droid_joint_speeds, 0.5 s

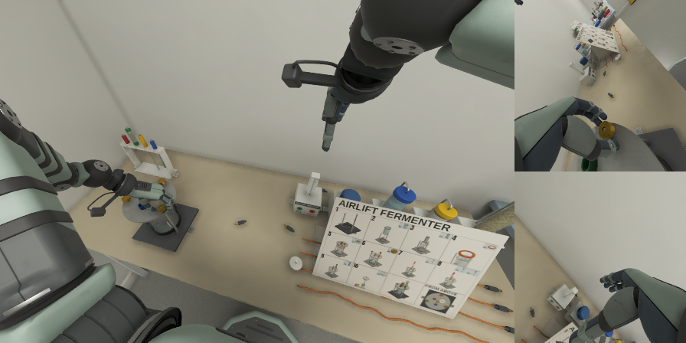R joints 158 8 69 88 75 -31 -12, 456 -22 513, 0 0 -100, 100 0 0, 81, tips 13 -10 103, 18 89 104, 3 90 105, -11 90 102. L joints 148 34 -49 108 -48 -36 -92, 356 416 196, 0 0 -100, -49 87 0, 34, tips 12 -16 105, 20 -63 105, 5 -62 105, -8 -34 55. Torso joints 745. Base. Camera 130 25 718, 66 19 -73, 28 -96 0

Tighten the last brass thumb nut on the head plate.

[0.00, 0.00, 0.00, 0.00, 0.00, 0.00, 0.00, 0.00, 0.000, 0.000, 0.000, 0.000, 0.000, 0.000, 0.000, 0.000, 0.000, 0.000, 0.000, 0.000, 0.16, -0.29, -0.11, 0.75, 0.31, 1.40, 1.15, 0.58, 0.000, 0.000, 0.000, 0.000, 0.000, 0.000, 0.000, 0.000, 0.000, 0.000, 0.000, 0.000, 0.001, 0.000, 0.000, 0.000]
